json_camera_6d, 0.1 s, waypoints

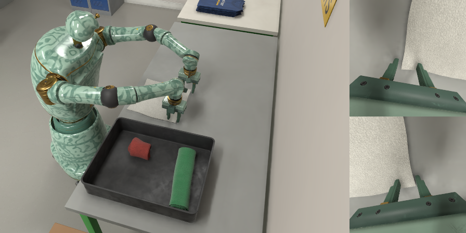R -6 9 1445, -4 68 73, 93 29 -22, 41. L 74 -151 1588, -4 68 73, -94 -28 21, 48. Base. Camera 1063, 1 -69 -72
{"right": {"position": [-0.006, 0.009, 1.445], "rotation": [0.358, -0.671, 0.650, 0.933, 0.290, -0.215], "gripper": 0.041}, "left": {"position": [0.074, -0.151, 1.588], "rotation": [-0.346, 0.680, -0.646, -0.937, -0.280, 0.207], "gripper": 0.048}, "base": [0.000, 0.000, 0.000]}

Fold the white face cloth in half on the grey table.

{"right": {"position": [-0.011, 0.010, 1.447], "rotation": [0.359, -0.670, 0.649, 0.932, 0.289, -0.218], "gripper": 0.024}, "left": {"position": [0.070, -0.151, 1.590], "rotation": [-0.346, 0.674, -0.652, -0.937, -0.277, 0.212], "gripper": 0.024}, "base": [0.000, 0.000, 0.000]}
